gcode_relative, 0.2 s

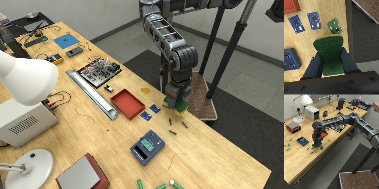R 778 -282 95, 0 -1 -100, -71 70 0, 45. Camera 1158 -374 603, -64 -8 -77, -4 100 -7

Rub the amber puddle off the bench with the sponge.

G91 G1 X-34.0 Y-29.8 Z-1.1 A0.0 B0.0 C0.0 S43.5
